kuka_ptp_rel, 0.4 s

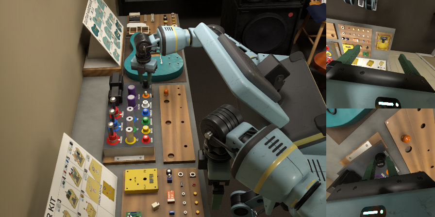R joints 127 61 -94 76 -88 91 121, 567 -474 85, -1 0 -100, -96 27 1, 30. L joints 34 130 38 118 144 -99 45, 315 296 360, 0 0 -100, 0 100 0, 110. Torso joints 338. Base. Camera 404 811 1081, 5 -74 -67, -100 -5 -2

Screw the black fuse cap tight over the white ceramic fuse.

R: PTP_REL {A1 -1.34, A2 -0.24, A3 2.13, A4 -0.17, A5 -1.10, A6 1.13, A7 -45.11}
